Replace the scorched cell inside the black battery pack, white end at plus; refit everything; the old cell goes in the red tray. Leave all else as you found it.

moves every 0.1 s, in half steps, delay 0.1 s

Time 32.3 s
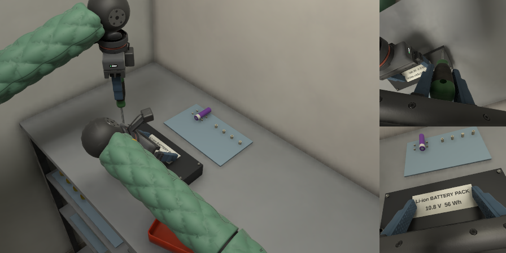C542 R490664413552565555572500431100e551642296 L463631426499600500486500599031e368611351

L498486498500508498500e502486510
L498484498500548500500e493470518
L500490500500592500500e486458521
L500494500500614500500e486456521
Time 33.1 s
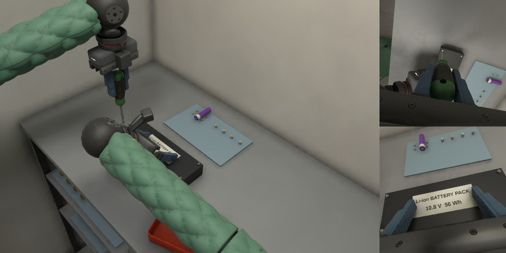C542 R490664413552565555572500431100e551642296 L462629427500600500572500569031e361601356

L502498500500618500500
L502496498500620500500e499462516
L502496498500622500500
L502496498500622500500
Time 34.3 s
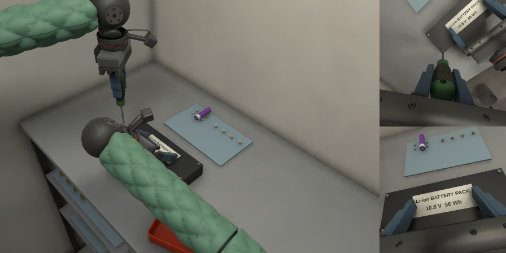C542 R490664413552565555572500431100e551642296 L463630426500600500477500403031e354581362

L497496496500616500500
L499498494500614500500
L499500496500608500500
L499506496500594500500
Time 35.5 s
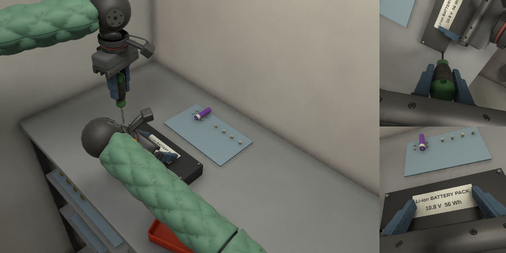C542 R490664413552565555572500431100e551642296 L463631426500600500457500410031e354580363

L498502500500380498500
L498502500500378500500
L498502500500380500500
L498502500500380500500
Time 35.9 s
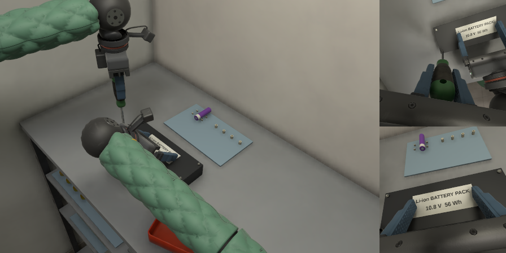C542 R490664413552565555572500431100e551642296 L463631426500600500539500408031e355585361

L498502498500380500500e519532492
L498502498502382500500
L496502499500380500500
L496502499500378500500
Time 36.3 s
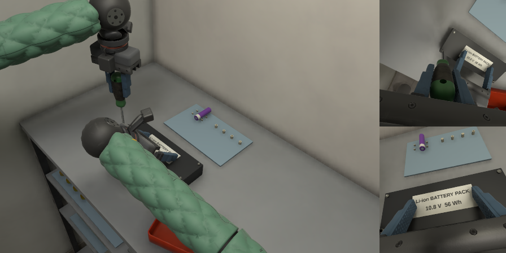C542 R490664413552565555572500431100e551642296 L463631427500600500594500466031e357592359

L496502499500378498500e522536488
L497502496500376500500
L497502496500376500500
L499502494500374500500e530542484
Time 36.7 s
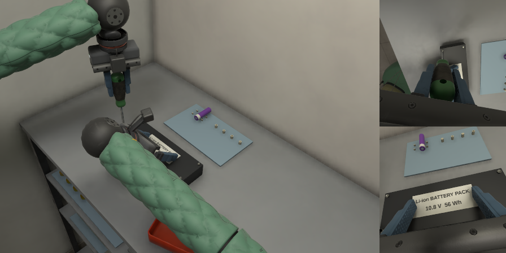C542 R490664413552565555572500431100e551642296 L463631427500600500588500548031e360599357

L497502494500374498500
L499502494500376500500
L499502496500384500500e535540483
L499502496500424498500
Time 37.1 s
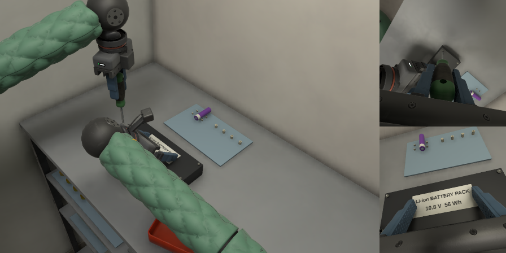C542 R490664413552565555572500431100e551642296 L462631426500600500520500598031e364608353

L500502498500468498500
L500502498
hold
L500500498
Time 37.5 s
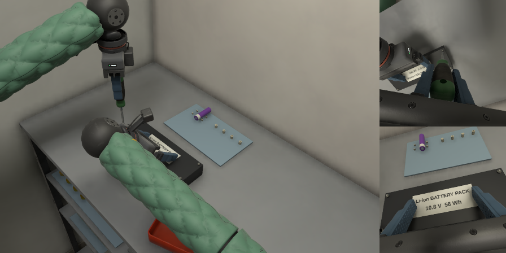C542 R490664413552565555572500431100e551642296 L462631426500600500486500599031e367611352

L500494498
L500486498500508500500
L500486498500548500500
L500492498500590500500
L500496500500614500500e484454521
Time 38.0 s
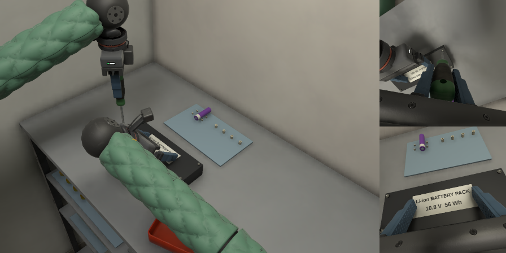C542 R490664413552565555572500431100e551642296 L462630426500600500499500600031e366609352

L500496500500618500500
L498494502500620500500
L502498500498620500500e491458518
L502496500498620500500
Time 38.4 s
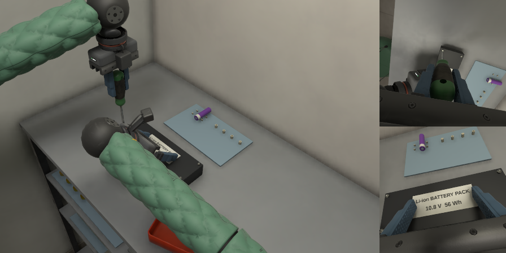C542 R490664413552565555572500431100e551642296 L462630427500600500573500569031e361601356

L502498500500620500500
L504498497500620500500
L504498497500620500500e501464514
L504496497498622500500
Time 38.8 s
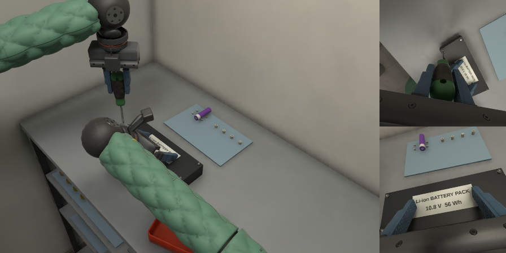C542 R490664413552565555572500431100e551642296 L463630427500600500600500491031e358593359

L502496498500622500500
L501498496500620500500
L501498496500620500500
L501496496500618500500e504470511
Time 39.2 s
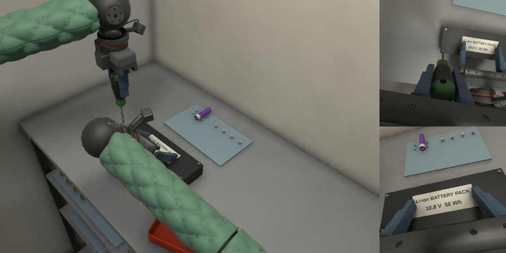C542 R490664413552565555572500431100e551642296 L463630427500600500558500418031e356587361

L501498496500620500500
L501496496500618500500
L501498494500616500500
L499496496500616500500
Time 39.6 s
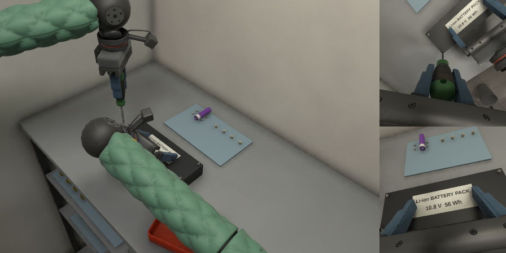C542 R490664413552565555572500431100e551642296 L464630426500600500477500403031e354581362

L497496496500616500500e505478507
L499498494500616500500
L497502496500608500500
L499506496500594500500
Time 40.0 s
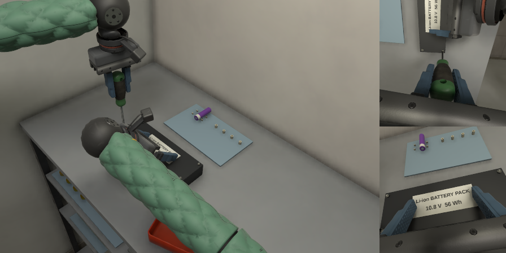C542 R490664413552565555572500431100e551642296 L463630426500600500413500450031e353576363

L500506498500526500500e513500504
L504504497500446500500
L504502499500398500500
L504504499500384500500
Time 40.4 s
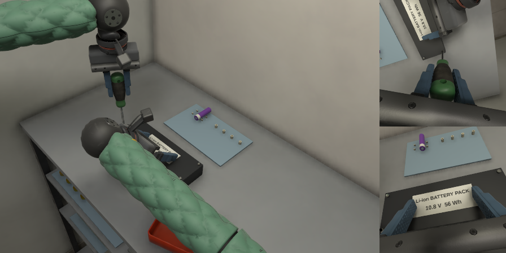C542 R490664413552565555572500431100e551642296 L463631426500600500405500469031e352576364

L502504500500380500500e520526496
L502502500500382500500
L500502500500382498500
L500502500502378498500
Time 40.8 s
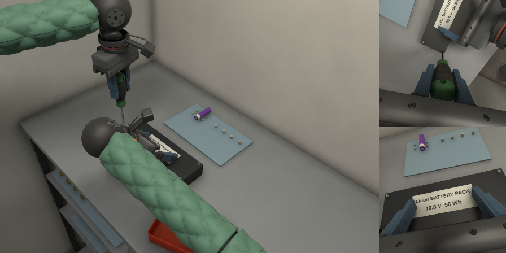C542 R490664413552565555572500431100e551642296 L464631426500600500457500410031e354580363

L498502500500378498500e515530493
L498502500500382500500
L498502500500380500500
L498502500500380500500
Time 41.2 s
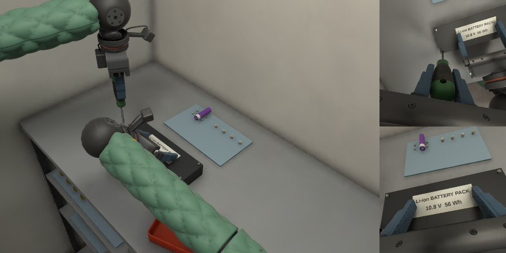C542 R490664413552565555572500431100e551642296 L463631426500600500538500408031e355585361

L498504500500378500500e523534492
L498502498500380500500
L496502499500378500500
L496502499500382498500
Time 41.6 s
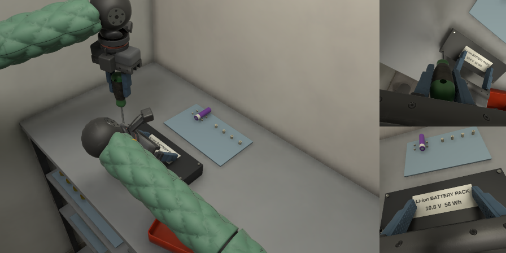C542 R490664413552565555572500431100e551642296 L463631427499600500594501467031e358591360

L495504497500378498500e520536488
L497502496502376500500
L497502496500376500500
L497502496500374500500
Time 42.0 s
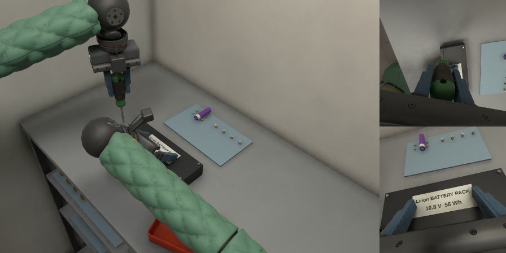C542 R490664413552565555572500431100e551642296 L463631427500600500588500548031e360598357

L497504494500374498500e529544482
L499502494500374498500
L499502494500382500500
L499504496500424498500
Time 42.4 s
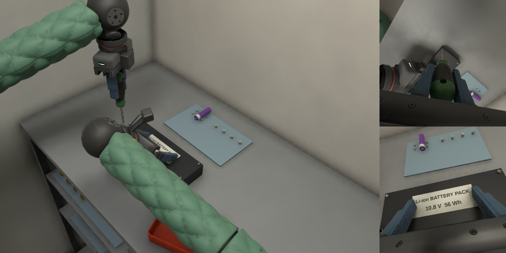C542 R490664413552565555572500431100e551642296 L462631426500600500519500598031e364607353

L499504496500468498500
hold
hold
L500494498
